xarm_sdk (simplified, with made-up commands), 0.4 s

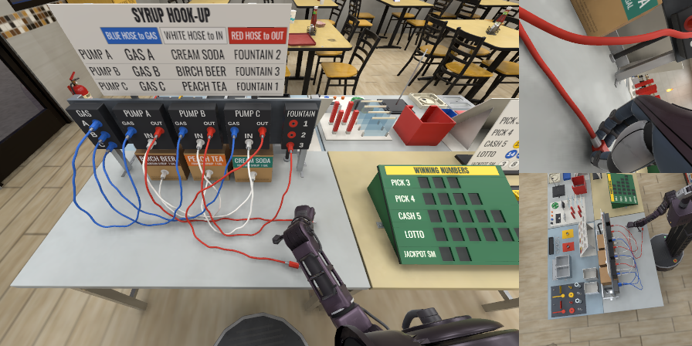R 441 -226 15, 9 -42 -90, 97 -17 18, 11, tips 11 28 104, 20 50 105, 5 52 105, -8 34 53, -17 33 49. Base. Head -9 49. Camera 127 -13 664, 65 -10 -75, -15 -99 0
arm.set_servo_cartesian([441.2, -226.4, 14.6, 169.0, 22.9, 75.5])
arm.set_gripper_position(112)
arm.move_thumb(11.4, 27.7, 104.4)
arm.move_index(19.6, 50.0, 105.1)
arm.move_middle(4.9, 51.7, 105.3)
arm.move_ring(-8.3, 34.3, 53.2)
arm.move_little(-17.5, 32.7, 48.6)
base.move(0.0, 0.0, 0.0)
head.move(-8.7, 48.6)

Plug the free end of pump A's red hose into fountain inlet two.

arm.set_servo_cartesian([440.8, -226.7, 52.8, 169.0, 22.9, 75.5])
arm.set_gripper_position(0)
arm.move_thumb(13.7, 41.6, 100.5)
arm.move_index(18.6, 43.9, 103.1)
arm.move_middle(4.9, 44.5, 102.5)
arm.move_ring(-8.2, 34.2, 50.3)
arm.move_little(-17.2, 32.7, 45.4)
base.move(0.3, -0.1, 0.0)
head.move(-8.7, 48.5)
